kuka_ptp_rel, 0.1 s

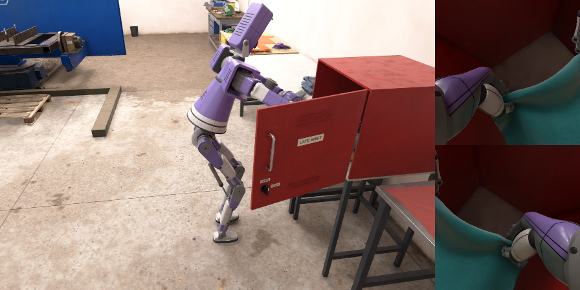R joints 89 52 -102 78 -59 -46 148, 688 -292 961, 85 6 -53, 53 -1 85, 3, tips 17 43 122, 21 63 126, 4 61 125, -13 57 121. L joints 81 1 -90 59 -42 -61 113, 689 -94 963, 84 -8 -53, -53 0 -85, 3, tips 17 -41 122, 21 -60 126, 3 -59 125, -13 -54 122. Torso joints 460. Base. Camera -348 -1709 1742, 15 86 -50, 99 -17 0

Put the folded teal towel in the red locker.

R: PTP_REL {A1 0.08, A2 0.50, A3 0.02, A4 1.09, A5 0.32, A6 -0.37, A7 -0.72}
R: GRIP(0.0)
L: PTP_REL {A1 -0.04, A2 0.61, A3 0.04, A4 1.39, A5 0.07, A6 -0.63, A7 -0.48}
L: GRIP(0.0)
SET_base({forward 17.2, left -5.7, turn_left -0.41})
